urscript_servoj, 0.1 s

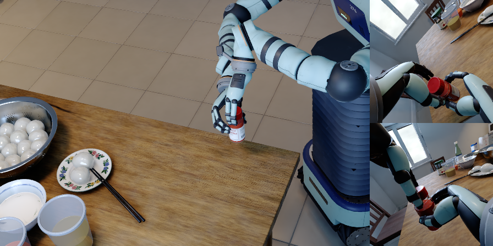R joints 77 25 -55 86 -145 30 -91, 601 167 115, -13 93 -34, 99 14 0, 36, tips 12 14 104, 17 62 105, 3 63 105. L joints 109 55 -75 102 118 -138 168, 598 172 163, 3 1 -100, -64 -77 -3, 56, tips 12 -5 104, 18 -74 105, 4 -74 105. Torso joints 116. Camera 965 1173 1188, -16 -70 -70, -93 35 -14
servoj([1.3404, 0.4398, -0.9556, 1.4977, -2.5282, 0.5177, -1.5845]) # right
rq_move(141) # right
set_thumb([0.012, 0.014, 0.104]) # right
set_index([0.017, 0.062, 0.105]) # right
set_middle([0.003, 0.063, 0.105]) # right
servoj([1.9004, 0.9658, -1.3114, 1.7779, 2.0596, -2.4078, 2.9241]) # left
rq_move(77) # left
set_thumb([0.012, -0.005, 0.104]) # left
set_index([0.018, -0.074, 0.105]) # left
set_middle([0.004, -0.074, 0.105]) # left
set_torso([0.116])

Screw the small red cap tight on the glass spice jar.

servoj([1.3405, 0.4407, -0.9550, 1.4994, -2.5291, 0.5189, -1.5840]) # right
rq_move(190) # right
set_thumb([0.015, 0.037, 0.099]) # right
set_index([0.017, 0.046, 0.101]) # right
set_middle([0.003, 0.054, 0.103]) # right
servoj([1.9001, 0.9675, -1.3099, 1.7803, 2.0601, -2.4078, 2.9219]) # left
rq_move(103) # left
set_thumb([0.013, -0.011, 0.104]) # left
set_index([0.018, -0.070, 0.105]) # left
set_middle([0.004, -0.070, 0.105]) # left
